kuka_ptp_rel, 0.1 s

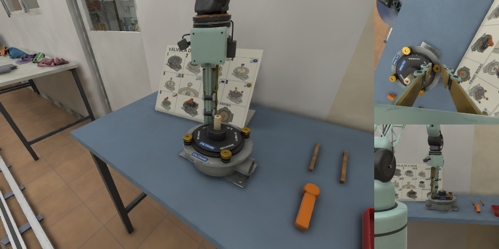R joints 19 38 112 -1 30 -131, 698 -228 124, 0 0 -100, 92 39 0, 35. Torso joints 157. Base. Camera 276 -490 406, 64 55 -54, 62 -78 -6

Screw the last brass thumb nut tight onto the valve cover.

PTP_REL {A1 0.00, A2 -0.01, A3 0.07, A4 -0.01, A5 -0.09, A6 -4.37}
